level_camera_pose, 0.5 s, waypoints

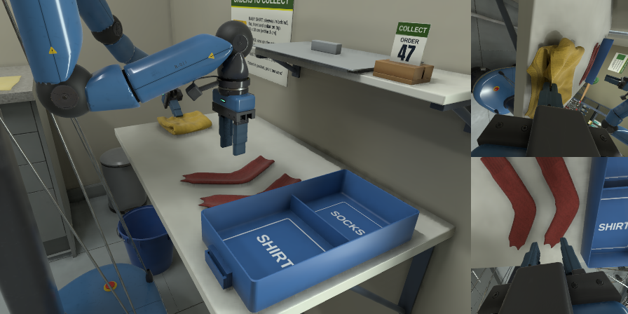R -3 300 674, 0 100 0, 57 0 -82, 41. L -217 412 1208, 41 58 -71, 30 -82 -50, 2. Base. Camera 1257, 1 44 90, 100 -1 0
R499575419500600500557500418041 L446603552541558429530418450002 B500500500

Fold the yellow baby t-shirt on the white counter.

L447600549538564434533423445001
